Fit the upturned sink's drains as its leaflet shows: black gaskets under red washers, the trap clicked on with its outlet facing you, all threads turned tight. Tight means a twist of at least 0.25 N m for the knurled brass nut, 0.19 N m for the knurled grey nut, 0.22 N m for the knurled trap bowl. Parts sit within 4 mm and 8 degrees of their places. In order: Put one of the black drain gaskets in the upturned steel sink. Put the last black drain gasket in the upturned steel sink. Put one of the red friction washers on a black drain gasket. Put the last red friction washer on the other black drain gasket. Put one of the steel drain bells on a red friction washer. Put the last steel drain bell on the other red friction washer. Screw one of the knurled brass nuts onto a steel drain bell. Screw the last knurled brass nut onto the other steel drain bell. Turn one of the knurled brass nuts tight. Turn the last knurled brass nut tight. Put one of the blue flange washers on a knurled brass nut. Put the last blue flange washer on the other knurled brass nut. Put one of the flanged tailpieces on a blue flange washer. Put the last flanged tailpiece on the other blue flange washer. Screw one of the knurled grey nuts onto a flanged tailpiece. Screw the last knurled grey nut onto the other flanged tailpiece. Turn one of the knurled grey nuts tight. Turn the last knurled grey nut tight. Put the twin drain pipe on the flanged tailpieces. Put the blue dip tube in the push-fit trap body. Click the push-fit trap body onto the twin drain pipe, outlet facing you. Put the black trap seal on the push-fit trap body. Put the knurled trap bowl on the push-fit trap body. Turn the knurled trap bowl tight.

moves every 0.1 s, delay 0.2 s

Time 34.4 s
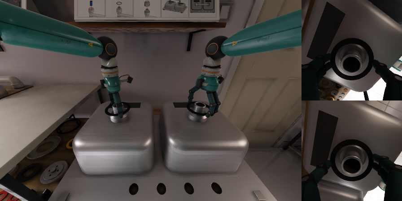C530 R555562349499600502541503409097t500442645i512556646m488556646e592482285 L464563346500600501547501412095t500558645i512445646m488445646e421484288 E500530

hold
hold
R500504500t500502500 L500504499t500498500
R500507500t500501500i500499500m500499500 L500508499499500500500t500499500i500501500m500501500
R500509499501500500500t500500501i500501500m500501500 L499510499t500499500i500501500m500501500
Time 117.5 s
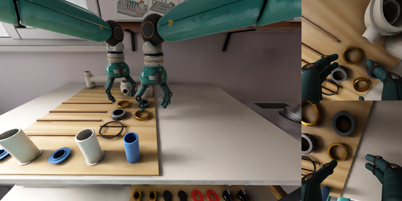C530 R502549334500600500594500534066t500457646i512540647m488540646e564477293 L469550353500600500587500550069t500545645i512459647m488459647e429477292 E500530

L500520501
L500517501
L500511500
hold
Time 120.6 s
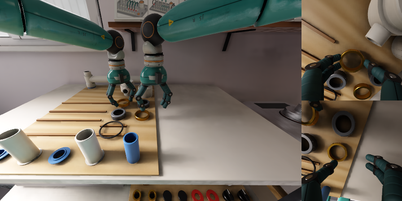C530 R502549334500600500594500534067t500457646i512542647m488542646e564477293 L469555353501600500586500550052t500537645i512468646m488468646e430479291 E500530

R477500500501499500500 L474484481500491500500
R474500500 L479488484500492500500
R478500500 L486492489500495500500
R488500500 L494496495499498500500
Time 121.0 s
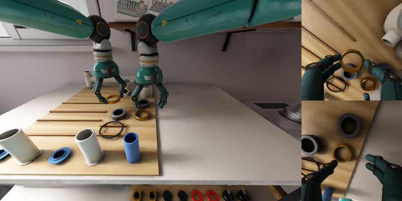C530 R496549334500600500594500535067t500457646i512542647m488542646e556478293 L458547344500600501579500562052t500537645i512468646m488468646e410473287 E500530

R497500501500500501500
L501500500
hold
hold
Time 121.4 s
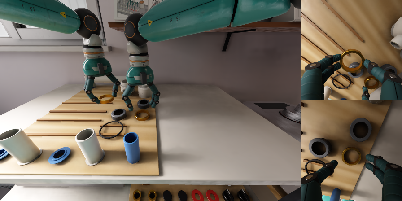C530 R491549334500600500594500535067t500457646i512542647m488542646e553478292 L455546342500600500577500564052t500537645i512468646m488468646e408472286 E500530

R499507500
R499514500
R499516499500500499500
R500514500
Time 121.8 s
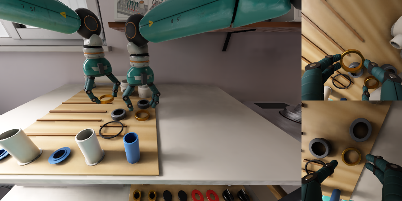C530 R491551334499600500594500535067t500457646i512542647m488542646e552480292 L455546342500600500577500564052t500537645i512468646m488468646e408472286 E500530

R500513500
R500511500
R500506500
hold
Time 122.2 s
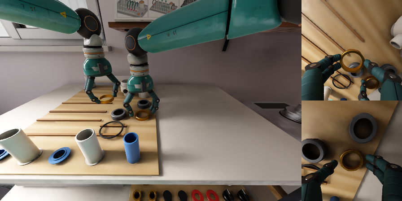C530 R491557334500600500594500535067t500457646i512542647m488542646e551483291 L456546342500600500577500564052t500537645i512468646m488468646e408472286 E500530

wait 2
Rt500505500i500495500m500495500
hold
Rt500505500i500495500m500495500
Rt500505500i500495500m500495500
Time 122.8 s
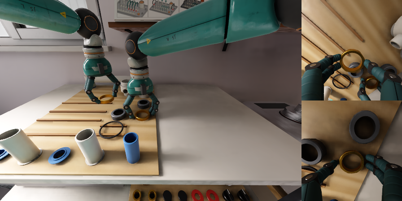C530 R491558334500600500594500535064t500459646i512540647m488540646e551483291 L455546342500600500577500564052t500537645i512468646m488468646e408472286 E500530

Rt500505500i500495500m500495500
Rt500505500i500495500m500495500
Rt500500499i500495500m500500501
Rt500503499i500498500m500498500
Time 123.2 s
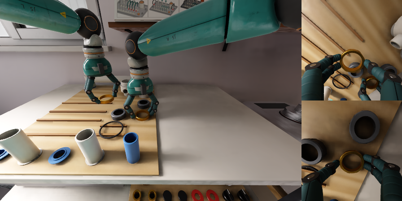C530 R491558334500600500594500535054t500463646i512534647m488535647e551483291 L455546342500600500577500564052t500537645i512468646m488468646e408472286 E500530

Rt500510498i500494499m500493499
Rt500517497i500490498m500489498
Rt500518496i500488497m500487497
Rt500518496i500487497m500486497
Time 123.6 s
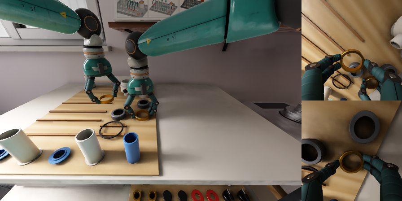C530 R491558334500600500594499535052t500464645i512533647m488534647e551483291 L456546342500600500577500564052t500537645i512468646m488468646e408472286 E500530

Ri500486497
hold
Rm500486497
R502494500 L507500500
R505484501 L519500500
R517481503 L532499500
R534488503 L542500500501499500500
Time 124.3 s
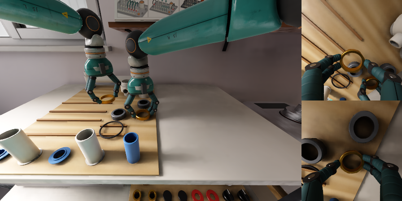C530 R492556334500600500594499535051t500465645i512533646m488534646e551482291 L458546342500600500577500564052t500537645i512468646m488468646e409472286 E500530

R548495504499501500500 L542500499
R553496505 L533499500
R553495506 L520499500
R553496505
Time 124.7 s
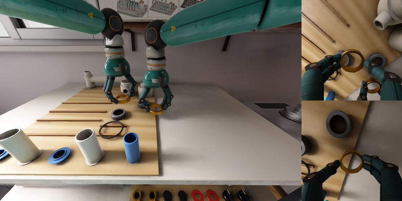C530 R511551336500600500594500534051t500465645i512533646m488534646e569478292 L476546342500600501576500565052t500537645i512468646m488468646e422473291 E500530

R553496505 L501500500500501499500
R553496506
R553497506 L500500500
R553496506
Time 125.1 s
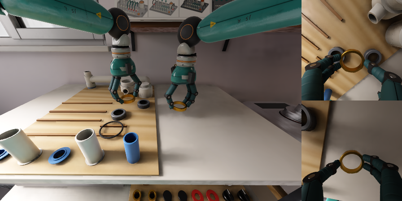C530 R531550338500600500594500534051t500465645i512533646m488534646e584476289 L478546342501600501577499564052t500537645i512468646m488468646e424474291 E500530

R553496505
R552496505
R545496505
R534497504
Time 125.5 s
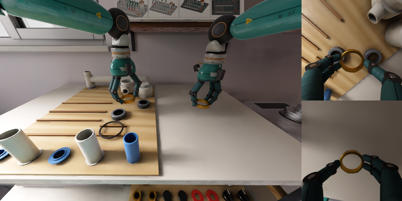C530 R554548341500600500594500534051t500465645i512533646m488534646e598474284 L478546342501600501577499564052t500537645i512468646m488468646e424474291 E500530

R520498502
R508499501
R501500500
hold
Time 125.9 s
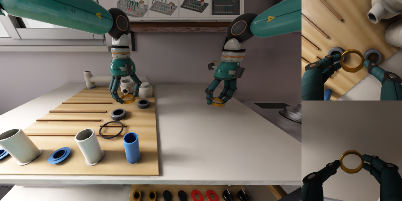C530 R567547342500600500594500534051t500465645i512533646m488534646e605473280 L478546342501600501577499564052t500537645i512468646m488468646e424474291 E500530

hold
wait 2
B500498500
B500496500
B500495500
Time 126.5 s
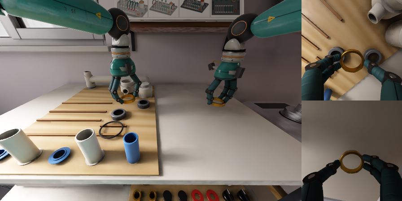C530 R567547342500600500594500534051t500465645i512533646m488534646e605473280 L478546342501600501577499564052t500537645i512468646m488468646e424474291 E500530

B500493500
B500491500
B500489500
B500488500
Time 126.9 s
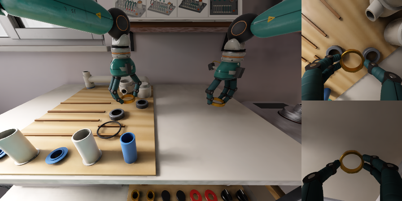C530 R567547342500600500594500534051t500465645i512533646m488534646e606473280 L478546342501600501577499564052t500537645i512468646m488468646e425474291 E500530

B500486500
B500484500
B500483500
B500481500
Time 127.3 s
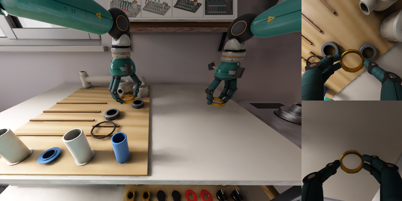C530 R567547342500600500594500534051t500465645i512533646m488534646e605473280 L478546342501600501577499564052t500537645i512468646m488468646e424474291 E500530

B499479500
B499478500
B500477500
B500475500
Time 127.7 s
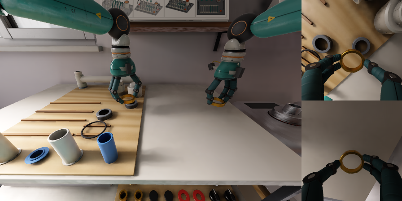C530 R567547342500600500594500534051t500465645i512533646m488534646e606473279 L478546342501600501577499564052t500537645i512468646m488468646e425474291 E500530

B500473500
B500472500
B500471500
B500470500
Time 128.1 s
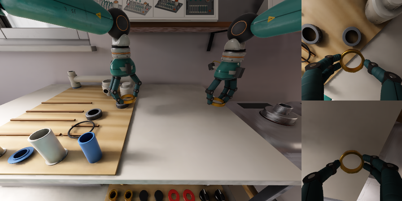C530 R567547342500600500594500534051t500465645i512533646m488534646e607473280 L478546342501600501577499564052t500537645i512468646m488468646e426474291 E500530

B500469500
B499467500
B499466500
B500465500
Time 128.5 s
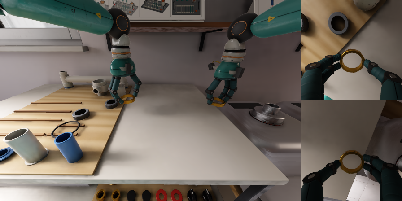C530 R567547342500600500594500534051t500465645i512533646m488534646e605473280 L478546342501600501577499564052t500537645i512468646m488468646e424474291 E500530

B500465499
B500464500
B500463500
B500462500
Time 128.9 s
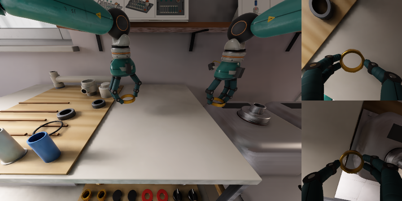C530 R567547342500600500594500534051t500465645i512533646m488534646e607473280 L478546342501600501577499564052t500537645i512468646m488468646e426474291 E500530

B499461500
B499461500
B500461500
B500460500
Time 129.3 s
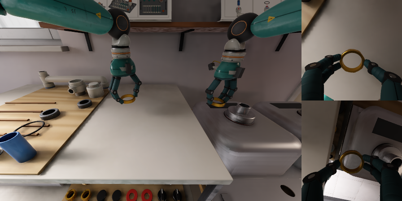C530 R567547342500600500594500534051t500465645i512533646m488534646e605473280 L478546342501600501577499564052t500537645i512468646m488468646e424474291 E500530

B500460500
B500460500
B499459500
B499459500
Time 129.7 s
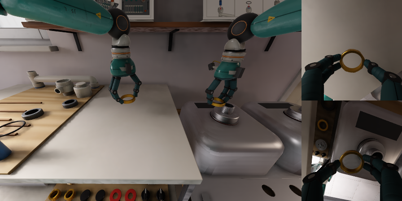C530 R567547342500600500594500534051t500465645i512533646m488534646e605473280 L478546342501600501577499564052t500537645i512468646m488468646e424474291 E500530

B500459500
B500459499
B500460499
B500460500
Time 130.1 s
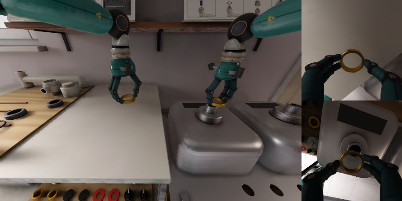C530 R567547342500600500594500534051t500465645i512533646m488534646e607473280 L478546342501600501577499564052t500537645i512468646m488468646e426474291 E500530

B500460500
B499461500
B499461500
B500462500
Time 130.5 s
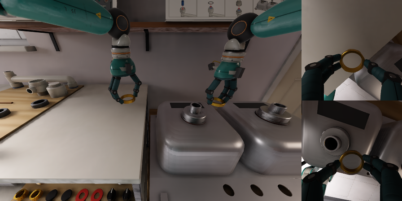C530 R567547342500600500594500534051t500465645i512533646m488534646e605473280 L478546342501600501577499564052t500537645i512468646m488468646e424474291 E500530

B500462500
B500463500
B500464500
B500465500
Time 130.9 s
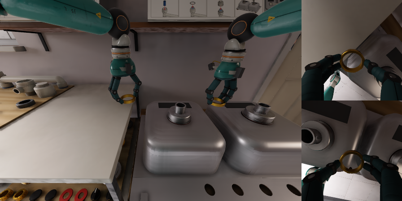C530 R567547342500600500594500534051t500465645i512533646m488534646e607473280 L478546342501600501577499564052t500537645i512468646m488468646e426474291 E500530

B499466500
B499466500
B500467500
B500469500
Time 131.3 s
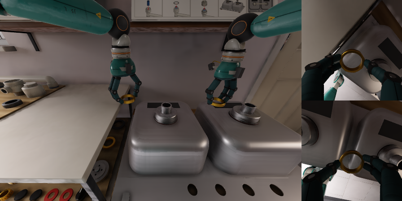C530 R567547342500600500594500534051t500465645i512533646m488534646e607473280 L478546342501600501577499564052t500537645i512468646m488468646e426474291 E500530

B500470500
B500471500
B500473500
B500474500
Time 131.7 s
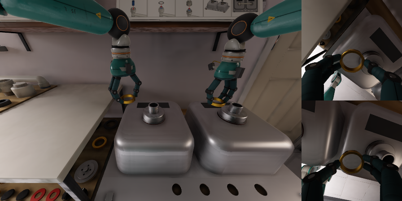C530 R567547342500600500594500534051t500465645i512533646m488534646e605473280 L478546342501600501577499564052t500537645i512468646m488468646e424474291 E500530

B500475500
B499477500
B499479500
B500480500
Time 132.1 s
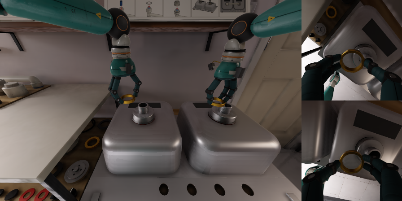C530 R567547342500600500594500534051t500465645i512533646m488534646e605473280 L478546342501600501577499564052t500537645i512468646m488468646e424474291 E500530

B500481500
B500483500
B500485500
B500486500
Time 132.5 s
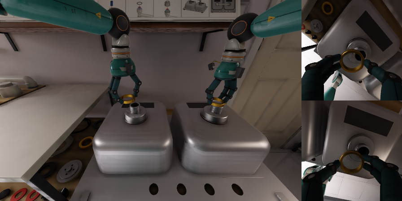C530 R567547342500600500594500534051t500465645i512533646m488534646e605473280 L478546342501600501577499564052t500537645i512468646m488468646e424474291 E500530

B500488500
B500490500
B500492500
B500493500
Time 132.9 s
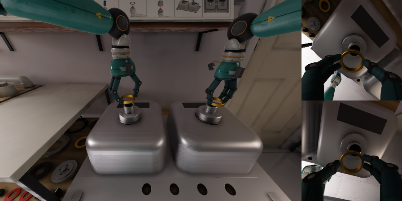C530 R567547342500600500594500534051t500465645i512533646m488534646e605473280 L478546342501600501577499564052t500537645i512468646m488468646e424474291 E500530

B500495500
B500497500
hold
hold
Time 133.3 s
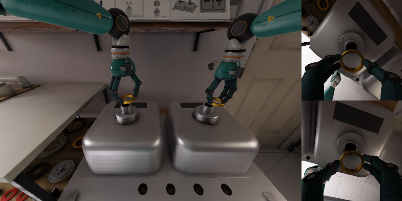C530 R567547342500600500594500534051t500465645i512533646m488534646e605473280 L478546342501600501577499564052t500537645i512468646m488468646e424474291 E500530

R495500509500500499500 L493504507
R492502517 L488509512499500501500
R492508516500500499500 L489514510
R496512509 L494516506
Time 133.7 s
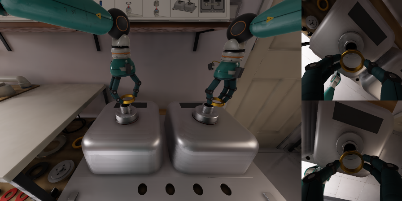C530 R566547345501600500594499534051t500465645i512533646m488534646e601474282 L476547344501600501577499564052t500537645i512468646m488468646e425475291 E500530

R499512503 L498514502
R500511500 L500511500
R500510500 L500510500
R500510500 L500511500
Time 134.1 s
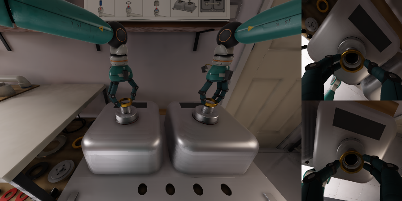C530 R564552348502600500594499534051t500465645i512533646m488534646e598476284 L474553346500600499577500564052t500537645i512468646m488468646e426478291 E500530

R501511500 L501512500
R501513500 L501514499
R501511500 L501511499
R500507500 L501507499
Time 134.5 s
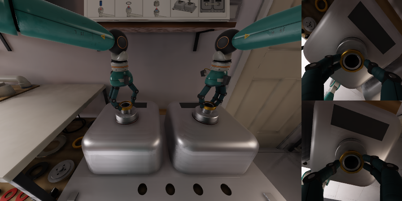C530 R564556348502600500594499534051t500465645i512532646m488534646e597478284 L474558347500600500577500564052t500537645i512468646m488468646e428480291 E500530

R500503500
L502501499
hold
hold
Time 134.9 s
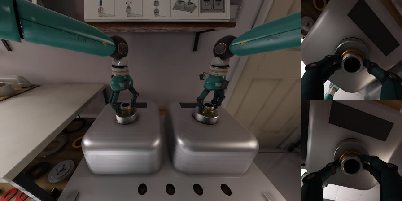C530 R564560348502600500594498534051t500464645i512532646m488533646e596480284 L473561347500600500577500564051t500537645i512468646m488469646e428482291 E500530

R501500500500521500500t500522495i500484496m500483495 L502501499500514500500t500479495i500517497m500517497
R502500500501543501500t500523494m500482495 L502501499500529500500t500478494m500518496
R501500500501551501500 L501500499500535500500i500518496
R501500500500552500500 L501501499500535500500
R501500500500552500500 L501501499499535500500
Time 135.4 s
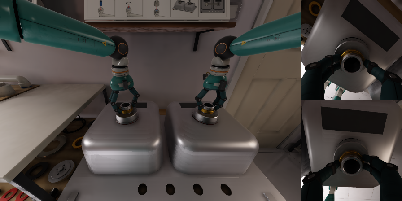C530 R564560348501600500600499504051t500464645i512531646m488533646e596481284 L473561347500600500588500547051t500536645i512468646m488469646e428482291 E500530

R501500500501552500500 L502500499499535500500
R501500500501552499500 L502501499500535500500
R501500500500552499500 L502501499500535500500
R501500501500551500500 L501500499500535500500
